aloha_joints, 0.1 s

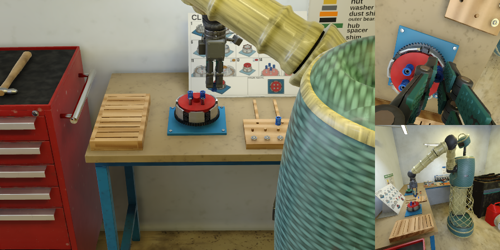R joints 119 2 -62 109 68 -56 63, 521 -674 168, 1 1 -100, -34 94 1, 13. Torso joints 725. Base. Camera 103 688 895, 30 -80 -53, -94 -34 -3
[2.080, 0.035, -1.076, 1.908, 1.186, -0.981, 1.097, 0.11, 0.725, 0.000, 0.000, 0.000]

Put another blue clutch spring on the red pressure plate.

[2.046, 0.004, -1.063, 1.833, 1.179, -1.014, 1.208, 0.00, 0.725, 0.000, 0.000, 0.000]
